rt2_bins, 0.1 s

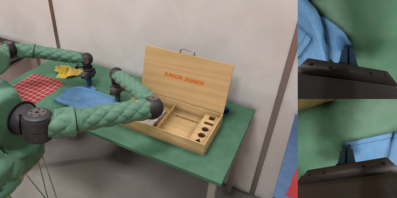R 791 -116 15, 0 1 -100, -100 -4 0, 2. L 849 184 17, -1 0 -100, 100 4 -1, 3. Base. Camera -528 -1178 1172, 70 44 -56, 53 -85 0

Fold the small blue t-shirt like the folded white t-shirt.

0 128 128 131 128 128 128 248 129 128 135 128 128 128 246 128 128 128
